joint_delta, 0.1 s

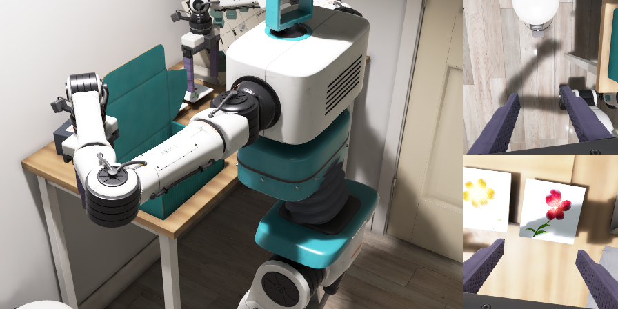R joints 86 49 -95 78 -90 82 -148, 536 -333 95, -1 1 -100, -6 -100 -1, 108. L joints 87 86 -79 129 -85 97 -131, 321 362 198, 0 1 -100, 11 -99 -1, 64. Torso joints 373. Base. Camera -549 1179 1106, 45 -69 -57, -84 -54 0

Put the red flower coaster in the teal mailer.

R485448503391501488448500 B500500500
